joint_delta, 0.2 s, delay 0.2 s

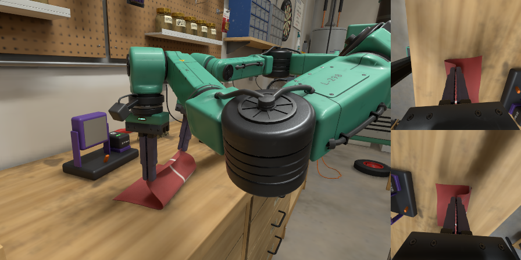R joints 91 1 -95 82 84 -76 -22, 483 128 977, 14 13 -98, -96 -23 -17, 2. L joints 38 63 -32 114 74 -107 -38, 438 313 974, -1 -1 -100, 97 25 -1, 3. Torso joints 796. Camera 103 660 1207, 52 -81 -27, -84 -54 3

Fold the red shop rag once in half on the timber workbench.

R439455471361432610432498 L571397417307406549403497
